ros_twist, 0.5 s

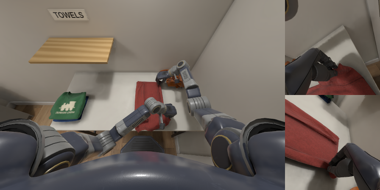R 594 -145 36, 2 9 -100, 17 98 9, 0, tips 14 39 125, 17 52 126, 4 49 126, -13 47 121, -28 49 109. L 302 -181 51, 2 -7 -100, -16 98 -7, 0, tips 15 -40 125, 23 -53 127, 5 -53 126, -13 -47 122, -27 -48 109. Base. Head 0 60. Camera 100 -1 695, 50 0 -87, 0 -100 0

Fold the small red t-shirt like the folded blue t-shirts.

right_twist: {linear: {x: -0.002, y: 0.044, z: 0.019}, angular: {x: 0.02, y: 0.00, z: 0.05}}
right_gripper: {position: 0.000}
right_thumb: {thumb_x: 0.000, thumb_y: 0.000, thumb_z: 0.000}
right_index: {index_x: 0.000, index_y: -0.002, index_z: -0.002}
right_middle: {middle_x: 0.000, middle_y: 0.000, middle_z: 0.000}
right_ring: {ring_x: 0.000, ring_y: 0.000, ring_z: 0.000}
right_little: {little_x: 0.000, little_y: 0.000, little_z: 0.000}
left_twist: {linear: {x: 0.001, y: 0.089, z: 0.047}, angular: {x: -0.27, y: -0.04, z: -0.05}}
left_gripper: {position: 0.000}
left_thumb: {thumb_x: 0.000, thumb_y: 0.000, thumb_z: 0.000}
left_index: {index_x: 0.000, index_y: 0.000, index_z: 0.000}
left_middle: {middle_x: 0.000, middle_y: 0.000, middle_z: 0.000}
left_ring: {ring_x: 0.000, ring_y: 0.000, ring_z: 0.000}
left_little: {little_x: 0.000, little_y: 0.000, little_z: 0.000}
cmd_vel: {linear: {x: 0.000, y: 0.000}, angular: {z: 0.000}}
head: {pan: 0.00, tilt: 0.00}
